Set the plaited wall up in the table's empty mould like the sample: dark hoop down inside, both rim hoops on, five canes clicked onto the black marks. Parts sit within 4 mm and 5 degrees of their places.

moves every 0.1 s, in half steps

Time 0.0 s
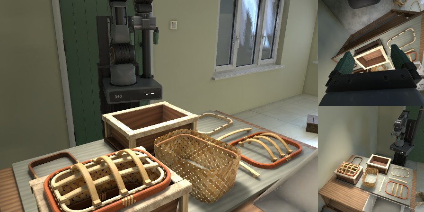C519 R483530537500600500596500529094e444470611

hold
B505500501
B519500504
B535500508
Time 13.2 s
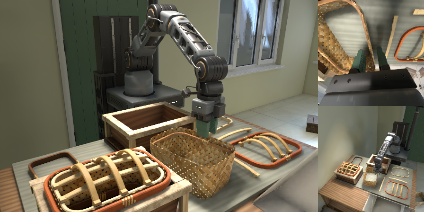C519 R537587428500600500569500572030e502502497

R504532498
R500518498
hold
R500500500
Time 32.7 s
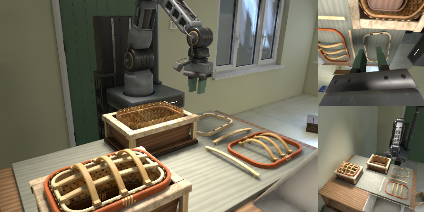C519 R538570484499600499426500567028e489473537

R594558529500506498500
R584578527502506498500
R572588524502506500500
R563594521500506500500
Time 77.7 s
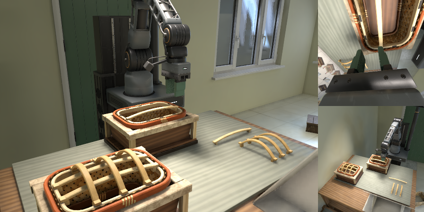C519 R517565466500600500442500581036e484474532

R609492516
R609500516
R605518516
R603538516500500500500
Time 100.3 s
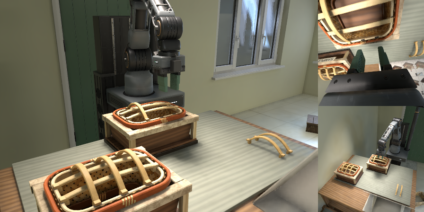C519 R511560458501600497582501557036e482474531

R613490497
R613494497502500500500
R613498497
R615500497
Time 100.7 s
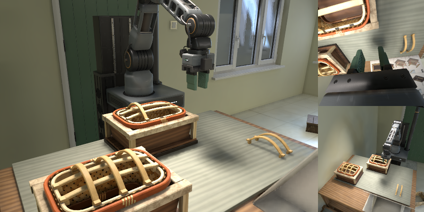C519 R535558458501600498582500557036e491477525

R613500497
R611502497
R613504497
R611512497502500500500
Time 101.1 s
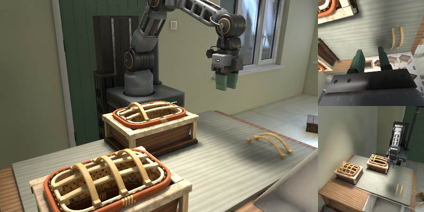C519 R559559457501600498582500557036e503484519

R606526498
R598548498
R587566497
R570584497
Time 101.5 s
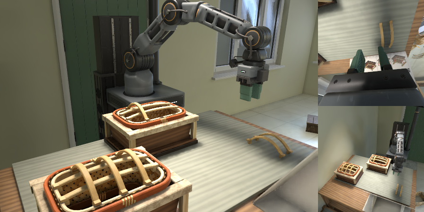C519 R577567457500600499582500557036e516497513

R558594496500498500500
R552596498502498500500
R544590497
R532570498
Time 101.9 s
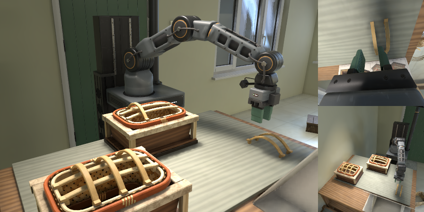C519 R589588457500600501582500557036e526512509

R520544500
R510522499
R504510498
hold
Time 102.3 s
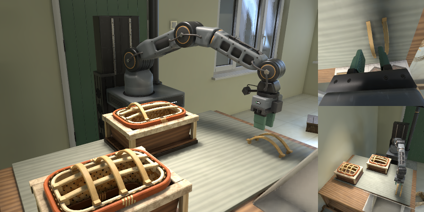C519 R591592457500600500582500557036e528517508

hold
hold
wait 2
R507516492500500500492
R513532485500500500488
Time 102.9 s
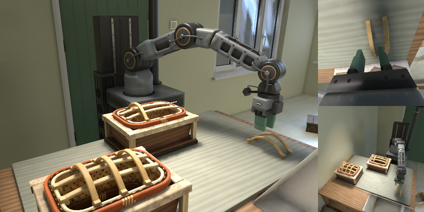C519 R592594456500600500582500557036e529519507

R513542483
R509540487
R504536494
R502532498
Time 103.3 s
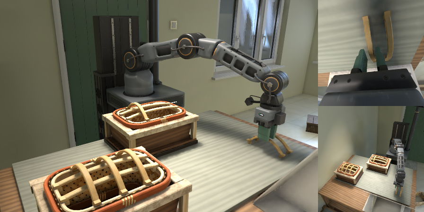C519 R594603454500600500582500557024e531528505

R502518500
R500506500
hold
hold
R500500500500500500476
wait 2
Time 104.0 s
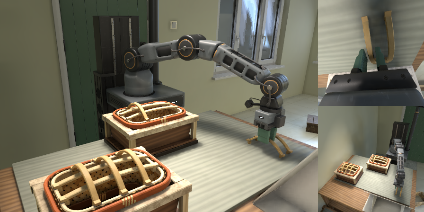C519 R594604454500600500582500557024e531529505

hold
hold
hold
hold
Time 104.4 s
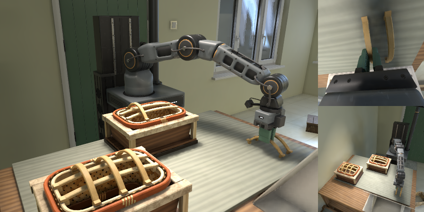C519 R594604454500600500582500557011e531529505

hold
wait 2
R500482500
R494462500
R476442504
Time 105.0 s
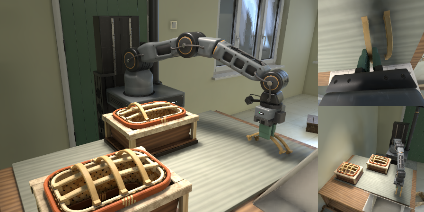C519 R594601454500600500582500557011e531527505

R451434506
R429434511
R415440513
R409444513
